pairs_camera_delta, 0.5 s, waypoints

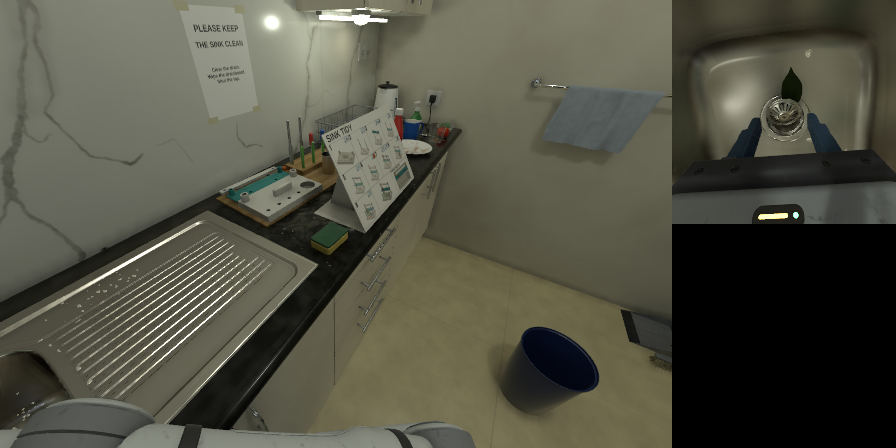R -567 433 337, 11 83 54, -55 50 -67, 60. Base. Camera 1365, 0 -80 -61

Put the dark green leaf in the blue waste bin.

position x=+19 y=+94 z=+28 rotation rx=-4.4 ry=+6.8 rz=-0.7 | base forward=+0 left=+0 turn_left=+0.0
